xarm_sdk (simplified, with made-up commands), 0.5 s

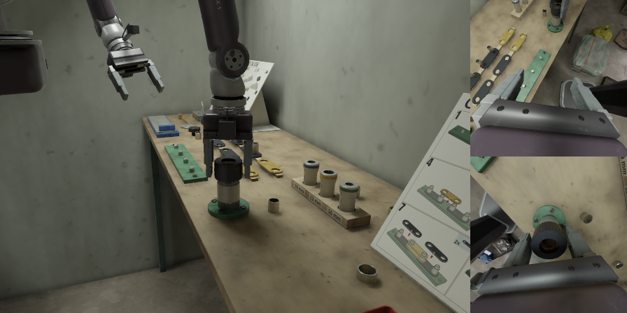R 407 -329 91, -1 0 -100, 73 -68 -1, 68. L 403 32 219, 7 -68 -73, -99 1 -10, 94. Base. Camera -12 -846 347, 61 72 -32, 76 -65 0
right.set_servo_cartesian([406.7, -329.2, 91.3, -179.5, 0.2, 47.0])
right.set_gripper_position(611)
left.set_servo_cartesian([402.7, 32.2, 218.9, -171.9, -42.3, -96.0])
left.set_gripper_position(850)
base.move(0.0, 0.0, 0.0)

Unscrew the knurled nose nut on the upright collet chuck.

right.set_servo_cartesian([407.1, -329.5, 91.1, -180.1, 0.6, -9.1])
left.set_servo_cartesian([402.7, 32.2, 218.8, -171.8, -42.3, -96.0])
base.move(0.0, 0.2, 0.0)
